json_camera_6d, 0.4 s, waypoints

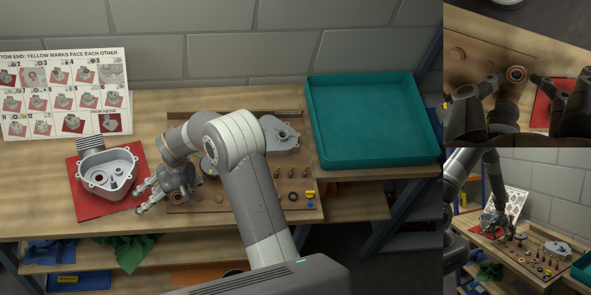R -136 143 1566, -5 54 84, -95 23 -20, 54, tips 0 -40 176, 30 124 158, 0 37 178, -30 124 158. Base. Camera 1441, 4 -54 -84
{"arm": {"position": [-0.136, 0.143, 1.566], "rotation": [0.301, 0.810, -0.503, -0.952, 0.228, -0.202], "gripper": 0.054, "thumb": [0.000, -0.040, 0.176], "index": [0.030, 0.124, 0.158], "middle": [0.000, 0.037, 0.178], "ring": [-0.030, 0.124, 0.158]}, "base": [0.000, 0.000, 0.000]}

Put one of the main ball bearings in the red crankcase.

{"arm": {"position": [-0.136, 0.151, 1.577], "rotation": [0.301, 0.807, -0.509, -0.953, 0.231, -0.198], "gripper": 0.054, "thumb": [0.000, -0.039, 0.176], "index": [0.030, 0.125, 0.157], "middle": [0.000, 0.037, 0.178], "ring": [-0.030, 0.125, 0.157]}, "base": [0.000, 0.000, 0.000]}
